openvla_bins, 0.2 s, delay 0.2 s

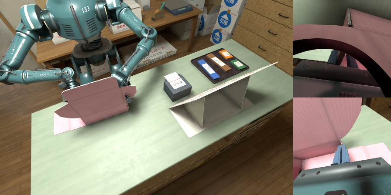R -336 75 745, 32 94 -11, -94 31 -15, 2. L -144 -15 850, -10 30 95, -93 31 -19, 27. Base. Camera 695, -6 -60 -80

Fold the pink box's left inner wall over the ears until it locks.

128 128 128 128 128 128 1 128 128 128 128 128 128 0 128 128 128
